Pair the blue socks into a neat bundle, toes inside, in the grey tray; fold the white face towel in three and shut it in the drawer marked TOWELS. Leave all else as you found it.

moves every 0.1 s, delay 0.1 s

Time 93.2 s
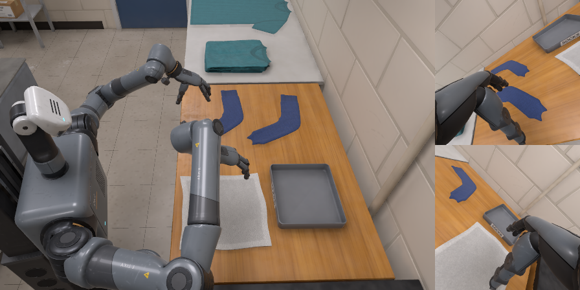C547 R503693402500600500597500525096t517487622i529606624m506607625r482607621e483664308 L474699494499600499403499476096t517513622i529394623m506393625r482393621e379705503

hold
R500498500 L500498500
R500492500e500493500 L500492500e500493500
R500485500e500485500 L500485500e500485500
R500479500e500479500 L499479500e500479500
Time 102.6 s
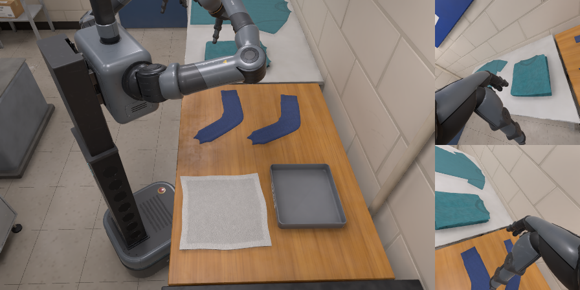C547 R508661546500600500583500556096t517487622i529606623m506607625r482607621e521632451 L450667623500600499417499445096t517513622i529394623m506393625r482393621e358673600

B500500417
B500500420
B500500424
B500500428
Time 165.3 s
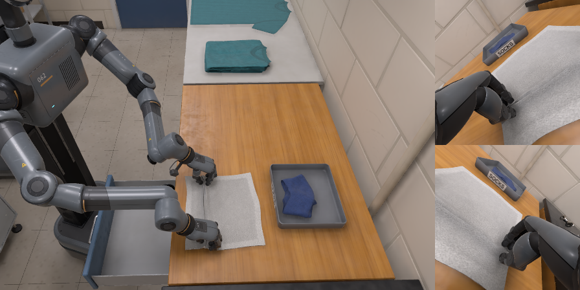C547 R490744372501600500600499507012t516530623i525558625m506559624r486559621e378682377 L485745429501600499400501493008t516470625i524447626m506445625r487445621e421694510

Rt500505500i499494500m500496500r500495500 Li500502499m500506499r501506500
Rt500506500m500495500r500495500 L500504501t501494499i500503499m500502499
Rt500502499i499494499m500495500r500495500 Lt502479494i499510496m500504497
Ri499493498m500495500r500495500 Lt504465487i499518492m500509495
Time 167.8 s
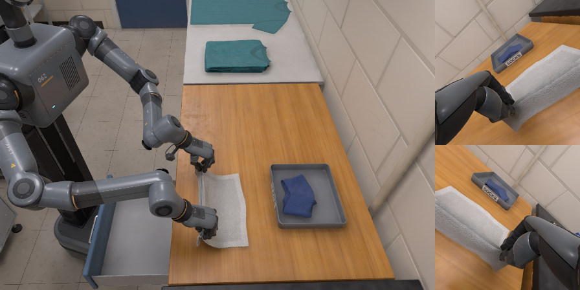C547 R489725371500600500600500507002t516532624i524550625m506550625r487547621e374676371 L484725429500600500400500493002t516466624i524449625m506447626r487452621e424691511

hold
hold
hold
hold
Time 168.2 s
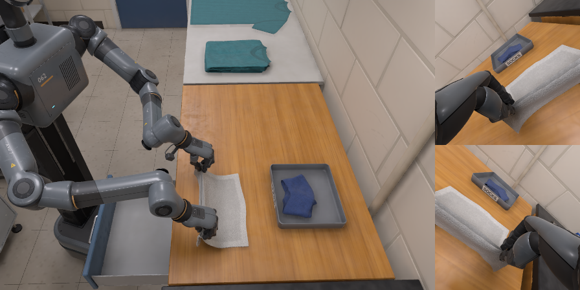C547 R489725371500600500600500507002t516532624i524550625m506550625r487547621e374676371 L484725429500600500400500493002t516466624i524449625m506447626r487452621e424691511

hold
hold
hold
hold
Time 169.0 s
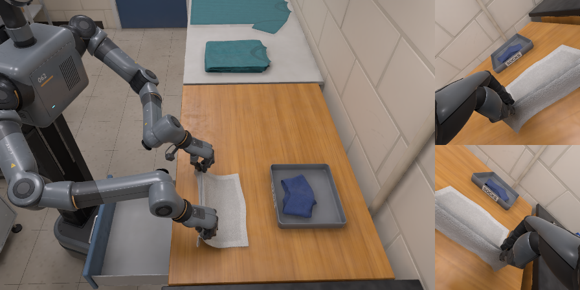C547 R489725371500600500600500507002t516532624i524550625m506550625r487547621e374676371 L484725429500600500400500493002t516466624i524449625m506447626r487452621e424691511

hold
hold
hold
hold
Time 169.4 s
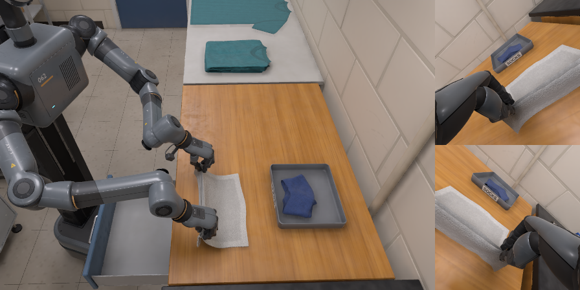C547 R489725371500600500600500507002t516532624i524550625m506550625r487547621e374676371 L484725429500600500400500493002t516466624i524449625m506447626r487452621e424691511

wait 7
R490490501 L491490501e508492507
R480480502 L481480501e510491511
R471471503500501500500 L473471502500501500500e506496508
R465467504 L468468503e501500504
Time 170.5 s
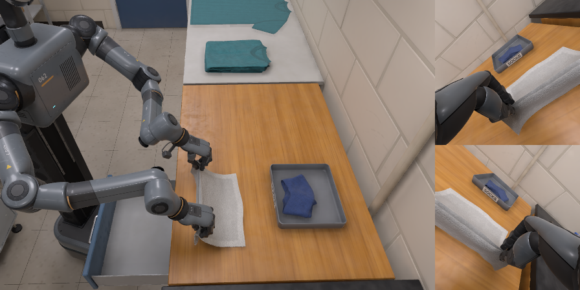C547 R485721372500600500600500507002t516532624i524550625m506550625r487547621e370675368 L481721429500600500400500493002t516466624i524449625m506447626r487452621e427688514

R464465504500501501500 L467467503500501500500
R465466504 L468467502
R464467504 L468468502500501501500e501497496
R462469504501501500500 L466470502500502501500e506491497
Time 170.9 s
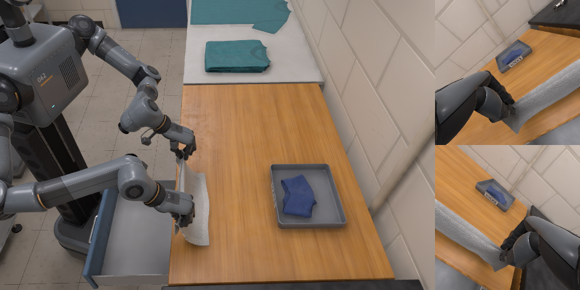C547 R470707373500600499600500505002t516532624i524550625m506550625r487547621e357670360 L467707431501600499400501494002t516466624i524449625m506447626r487452621e427689515

R458478503e461477488 L461477500e519473506
R455490503500501501500 L457489500e527457511
R456507503 L458507501501501500500e522461510
R459522502 L461523500e512475504
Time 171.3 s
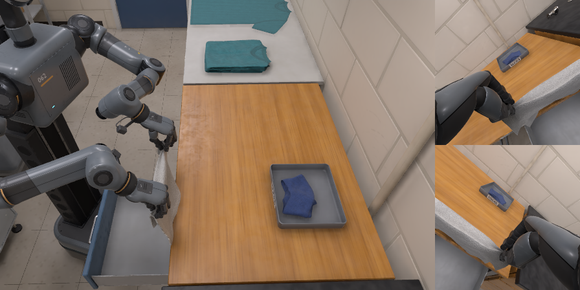C547 R453698374501600499600499503002t516532624i524550625m506550625r487547621e340661355 L450698431501600499400501496002t517466624i524449625m506447626r487452621e433679517

R464532500 L465532498e507482500
R467536499 L468536498e505483496
R468539500 L469538498e504482492
R469538500 L469538498e502482486
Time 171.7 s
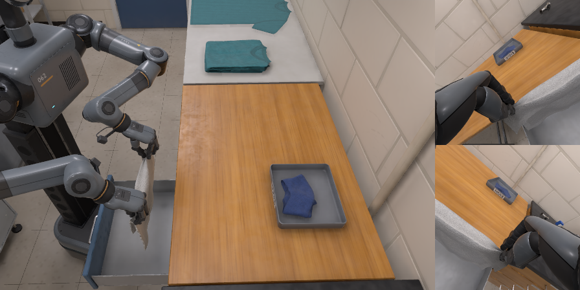C547 R437710374500600500600500503002t516532624i524550625m506550625r487547621e324654355 L435710431501600500400501496002t517466624i524449625m506447626r487452621e437669517

R469538500 L469537498e500482481
R469538500 L469537499e497491481
R471536499 L471535499e493506483
R473532499 L473533499e491515486
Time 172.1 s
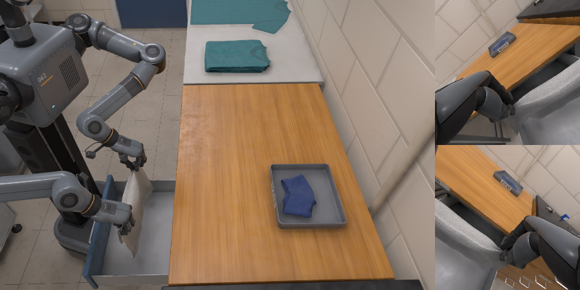C547 R424726374500600500600500503002t516532624i524550625m506550625r487547621e314652357 L422727431501600500400501496002t517466624i524449625m506447626r487452621e437663510

R478526500 L478527499e491516489
R484520500 L484519500e493512493
R492511500 L492510500e497506497
L498503500
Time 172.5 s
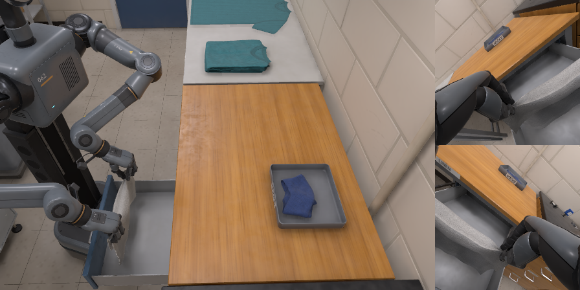C547 R414738373500600500600500503002t516532624i524550625m506550625r487547621e308654359 L412738430501600500400501496002t517466624i524449625m506447626r487452621e433669504

hold
R500499500
hold
hold
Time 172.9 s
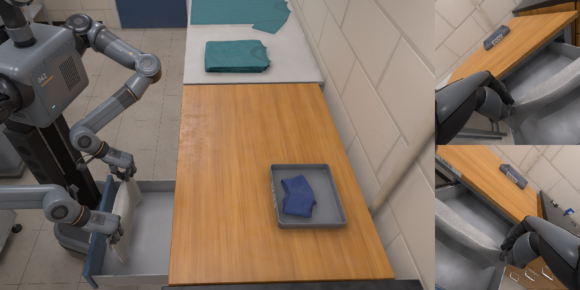C547 R413739373500600500600500503002t516532624i524550625m506550625r487547621e308655359 L411739430500600500400500496002t517466624i524449625m506447626r487452621e433670504

hold
hold
hold
hold
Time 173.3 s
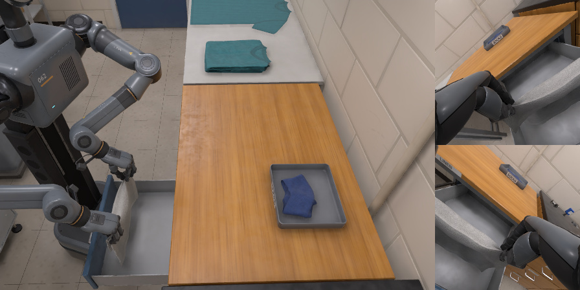C547 R413739373500600500600500503002t516532624i524550625m506550625r487547621e308655359 L411739430500600500400500496002t517466624i524449625m506447626r487452621e433670504

hold
hold
hold
hold
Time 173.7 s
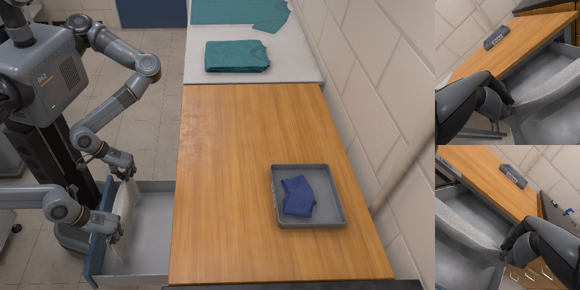C547 R413739373500600500600500503002t516532624i524550625m506550625r487547621e308655359 L411739430500600500400500496002t517466624i524449625m506447626r487452621e433670504

hold
hold
hold
hold
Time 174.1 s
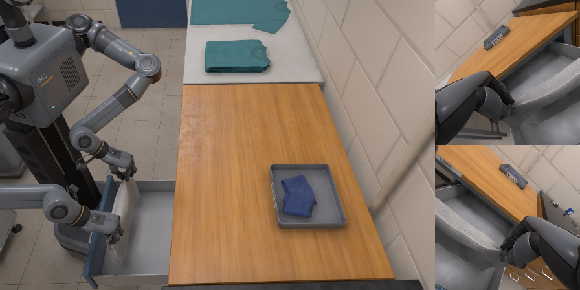C547 R413739373500600500600500503002t516532624i524550625m506550625r487547621e308655359 L411739430500600500400500496002t517466624i524449625m506447626r487452621e433670504

hold
hold
hold
hold
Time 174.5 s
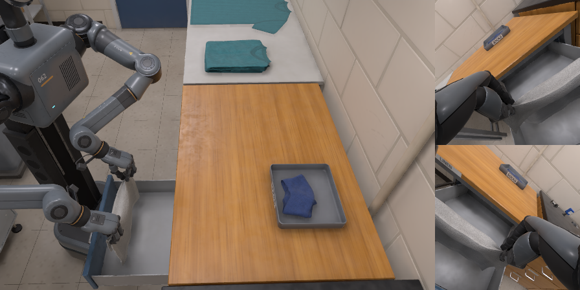C547 R413739373500600500600500503002t516532624i524550625m506550625r487547621e308655359 L411739430500600500400500496002t517466624i524449625m506447626r487452621e433670504

hold
hold
hold
hold
hold
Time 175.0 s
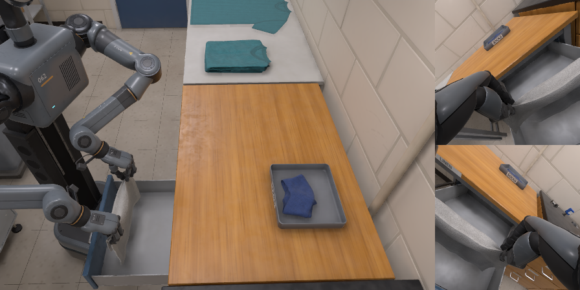C547 R413739373500600500600500503002t516532624i524550625m506550625r487547621e308655359 L411739430500600500400500496002t517466624i524449625m506447626r487452621e433670504

hold
hold
hold
hold
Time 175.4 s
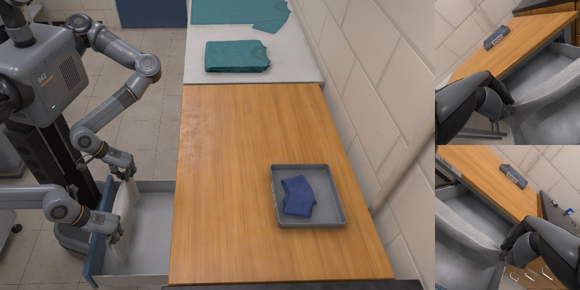C547 R413739373500600500600500503002t516532624i524550625m506550625r487547621e308655359 L411739430500600500400500496002t517466624i524449625m506447626r487452621e433670504

hold
hold
hold
R507507500 L507507500
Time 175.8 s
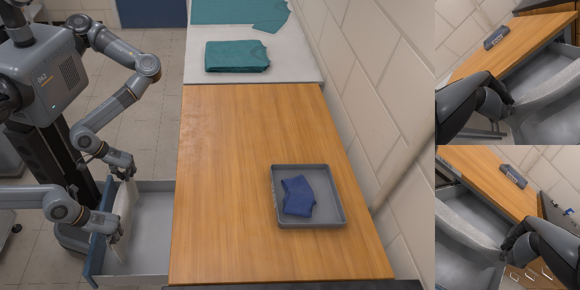C547 R413739373500600500600500503002t516532624i524550625m506550625r487547621e308655359 L411739430500600500400500496002t517466624i524449625m506447626r487452621e433670504

R515515500 L515515501
R522520501 L522521501
R525523501 L525524501
R526525501 L526525501
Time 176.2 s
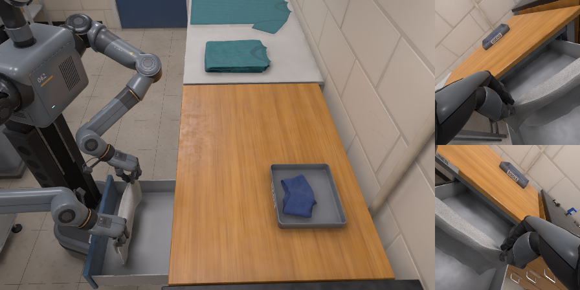C547 R419744373500600500600500503002t516532624i524550625m506550625r487547621e311664359 L417745430500600500400500496002t517466624i524449625m506447626r487452621e433671506

R525525501 L525525501e501502505
R525524501 L525524501
R525524502 L526524501
R525524501 L526525501
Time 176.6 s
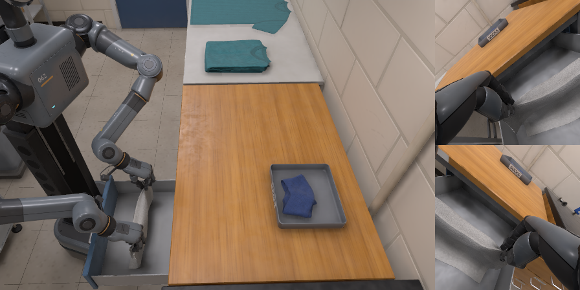C547 R430755374500600500600500503002t516532624i524550625m506550625r487547621e321679361 L428755431500600500400500496002t517466624i524449625m506447626r487452621e434672508

R524525501 L524525501
R519527501 L518527501e495508499
R510528500 L510529501e493511496
R494527499 L494527500e491514495
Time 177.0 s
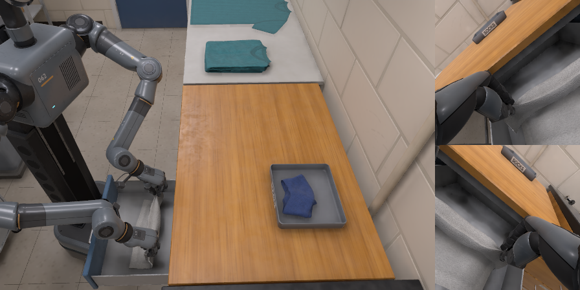C547 R440766374500600500600501503002t516532624i524550625m506550625r487547621e331689366 L438767431500600500400500496002t517466624i524449625m506447626r487452621e432676508

R479525499 L479524499e488517493
R472523499 L472523499e486517492
R471522499 L472523499e485517492
R472523500500499500500 L472523499e484517491
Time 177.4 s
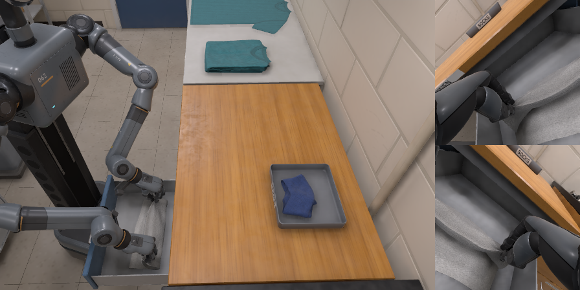C547 R434777374500600500600500503002t516532624i524550625m506550625r487547621e328693369 L432778431500600500400500496002t517466624i524449625m506447626r487452621e427683505

R474522499i498476487 L474522499e485514493
R478519499 L478519500
R483514500 L483514500
R491507500 L490507500
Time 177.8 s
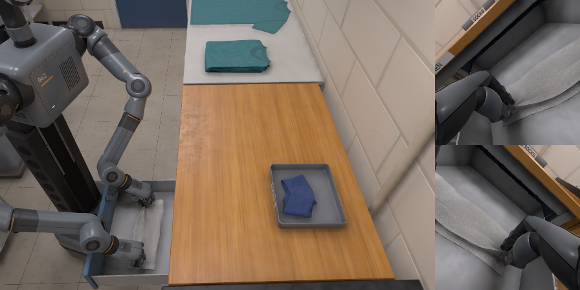C547 R422787374500600500600500504002t516532624i524550625m506550625r487547621e320695371 L420788430500600500400500496002t517466624i524449625m506447626r487452621e419691501

R497502500 L497503500500500501500
hold
L500500500
Rt506541481i498476488 Lt506460480i498525487
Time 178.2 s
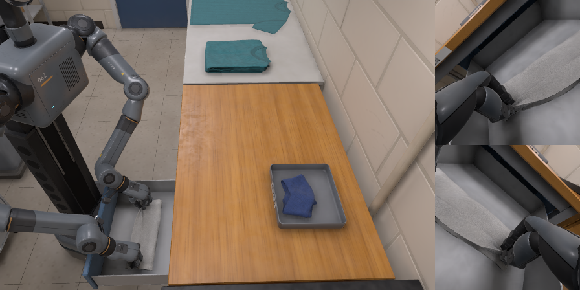C547 R420788374500600500600500504002t516532624i524550625m506550625r487547621e319695372 L419789430500600500400500496002t517466624i524449625m506447626r487452621e419691501

R499500500t504531488i499486493m500494495r500506501 L499499500t504471487i499515493m500507495r500495500
R497499500t502509496i500504499m500509499r499511500 L497499500t501492496i500495500m500494498r499490500
R493499500t501494499i502516500m500516499r498519500 L494499500t500508500i502484500m500484500r498481500
R490499500t501491500i502517500m500514499r499516500 L490499500t500511500i502483499m500486499r499486500e496507503
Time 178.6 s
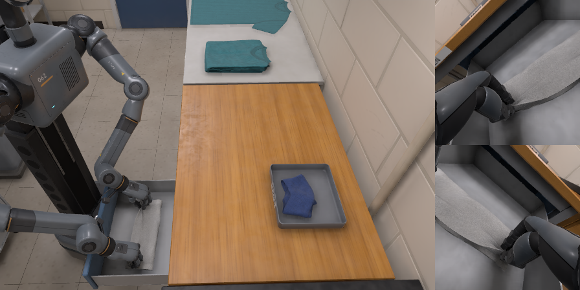C547 R420788374500600500600500504004t516533624i524553625m506554625r487553621e319695372 L418789430500600500400500496003t517465623i524447625m506445625r487448621e419691501

R485499500t500488501i502516499m500513500r499511500 L485499500t500514501i502484498m500489500r499491499e493511505
R481498500t500495500i501507499m500506500 L481498500t500506500i501494499m500496499r500495500e492510502
R480495499t500499500i500501500m500501500 L480494499t500501500i500499500m500499500
R483489500 L482490499i500502501m500501500
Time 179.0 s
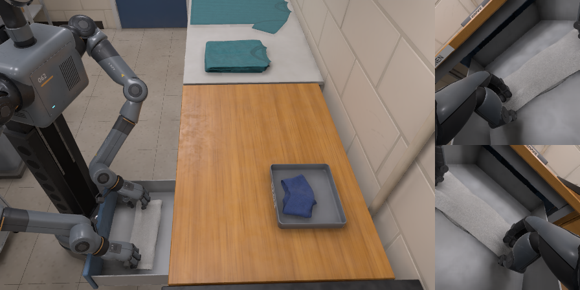C547 R414788373500600500600500504031t517524623i526571624m506570624r485569621e313693371 L412788430500600500400500496031t517477623i526429624m506430624r486433621e416695502

R488477500 L489480499
R494465500i500499500 L495470500
R496455500501500500500 L499461501e516485504
R493451500501500499500 L502456501500501500500e519481505
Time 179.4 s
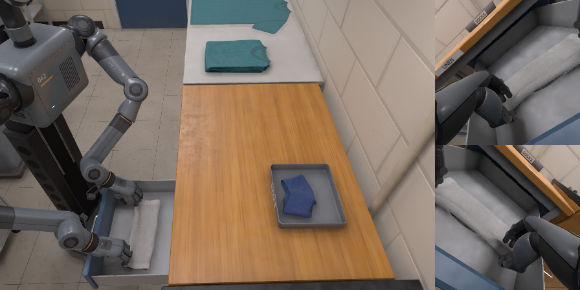C547 R408778373500600500600500504029t517524624i526570625m506569624r485569621e307685369 L407780430500600500400500497029t517476623i526431625m506431624r485431621e418694503

R480457499501500495500 L509452502500505500500e523476510
R465469499501500491500 L517451504500508501500e526472516
R452484499501500487500 L524454506500511501500e527469521
R445494497501500485500 L529458507501513502500e526467525
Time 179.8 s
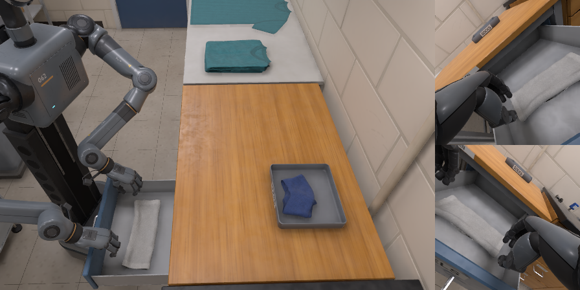C547 R400760373507600501600493504028t517524624i526569625m506569624r485569621e295670368 L411760431499600500400499503029t517476623i526431625m506431624r485431621e428684507

R443502496500500484500 L531460507501514502500e523466527
R446508498500500483500 L530462506500514502500e519466528
R458521505501501483500 L524468506500513501500e514471525
R472533512501501484500 L518475506501511501500e509478520
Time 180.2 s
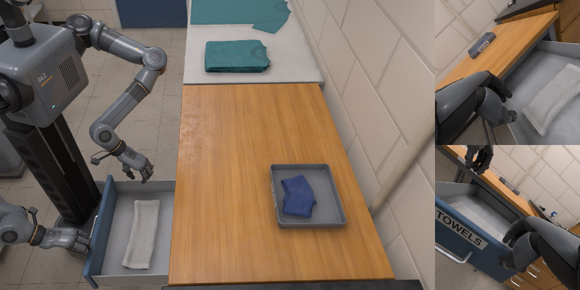C547 R378759372530595502595470504028t517524624i526569625m506569624r485569621e274667385 L423743434496600501403496523029t517476623i526431625m506431624r485431621e438669519

R485535515500500487500 L511483504501508501500e506483514
R493529514500500491500 L506490502500505500500
R498517508500500495500 L503496501500502500500
hold
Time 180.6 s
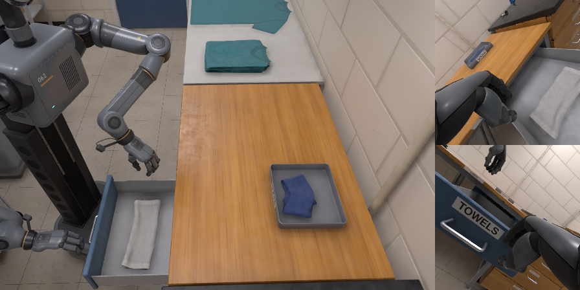C547 R371772377548587502587452503028t517524624i526569625m506569624r485569621e271679397 L428734436496600502406495535029t517476623i526431625m506431624r485431621e441661526

hold
L500500500500500500500
R501500500
R511500500
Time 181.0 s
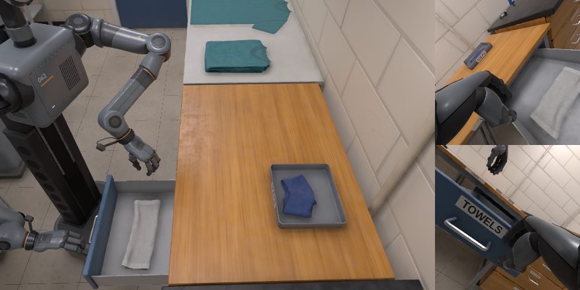C547 R371774378550587502587450503028t517524624i526569625m506569624r485569621e271680398 L428734436495600502407495536029t517476623i526431625m506431624r485431621e441661526

R523500501
R534500501500500499500
R541500501
R548500501500500498500m500505502
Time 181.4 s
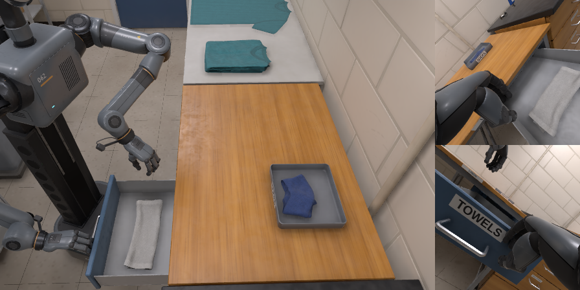C547 R381774378551586502586449503026t517524624i526569625m506564623r485569621e275685397 L428734436495600502407495536029t517476623i526431625m506431624r485431621e441661526

R550500501m500506502
R551500501500500498500m500507502
R550500501m500508502
R549500501500500499500
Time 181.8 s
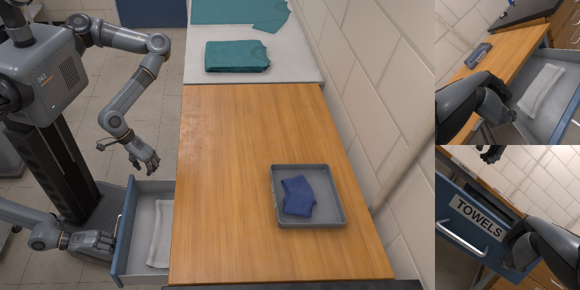C547 R402774379553585502585447503027t517524624i526569625m506565624r485569621e285695395 L428734436495600502407495536029t517476623i526431625m506431624r485431621e441661526

R549499501500500498500m500508502
R549499501m500508502
R549500501500500498500
R550499501m500508502
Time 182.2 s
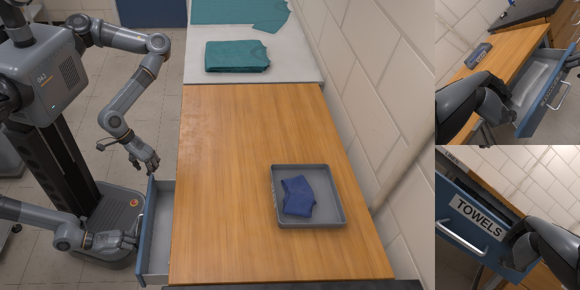C547 R422774379555584502584445503028t517524624i526569625m506568624r485569621e298705393 L428734436495600502407495536029t517476623i526431625m506431624r485431621e441661526

R549499502500500498500
R547499501
R543500501500500499500m500506501
R536499501500501499500
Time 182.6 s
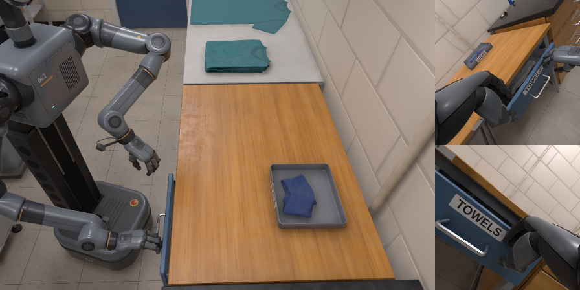C547 R442774380557582503582443503029t517524624i526569625m506570625r485569621e315711392 L428734436495600502407495536029t517476623i526431625m506431624r485431621e441661526

R527499501
R517500501m500504500
R510500500
R507500500m500503500
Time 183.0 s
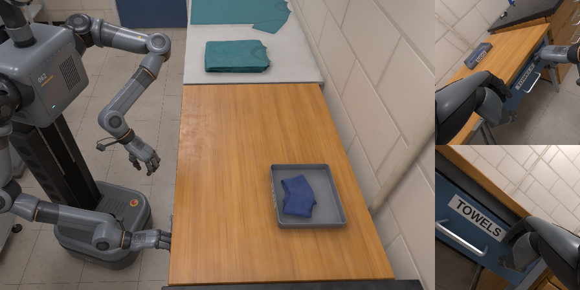C547 R453774380558582502582442502030t517524624i526569625m506571625r485569621e325714393 L428734436495600502407495536029t517476623i526431625m506431624r485431621e441661526

R506500500m500502500
R506500500m500502501
R506500500
R506500500m500502501
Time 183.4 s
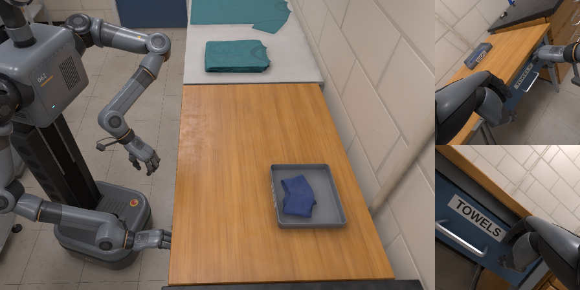C547 R455774381558582502582442502029t517524624i526569625m506570625r485569621e328714393 L428734436495600502407495536029t517476623i526431625m506431624r485431621e441661526

R505501500
hold
R502502500
R492499500m500507502
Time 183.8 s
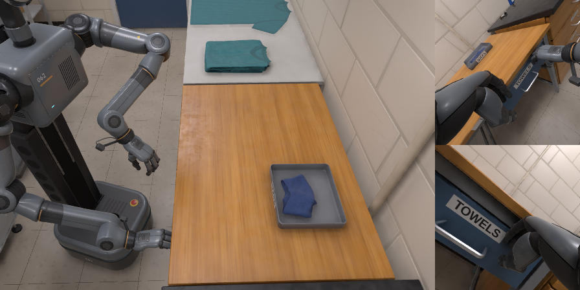C547 R456773381558581502581442502027t517524624i526569625m506566624r485569621e329714393 L428734436496600502407495536029t517476623i526431625m506431624r485431621e441661526

R480494500500499501500
R466487498500499502500m500503500 L500500501
R457481495500500503500m500498499
R459473491500500507500m500496499 L498499500
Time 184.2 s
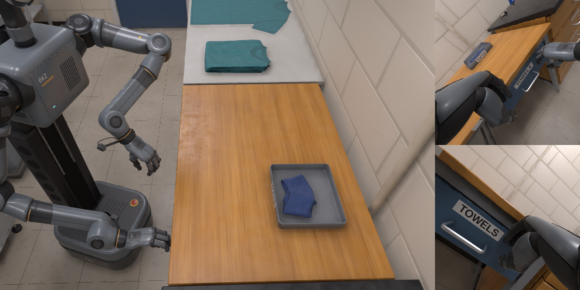C547 R446770380556583502583444503030t517524624i526569625m506573625r485569621e321712391 L429734436495600502407495535029t517476623i526431625m506431624r485431621e441661526

R468467489500500511500
R478468489500500512500
R485475492500500511500
R492485496
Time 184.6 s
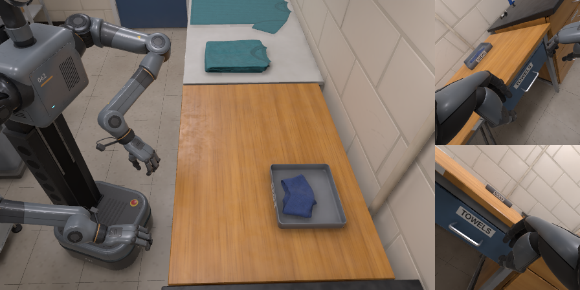C547 R433757375544590502590456502029t517524624i526569625m506569625r485569621e306700381 L428734436495600502407495536029t517476623i526431625m506431624r485431621e441661526

hold
R500500499500500501500
hold
R500500500
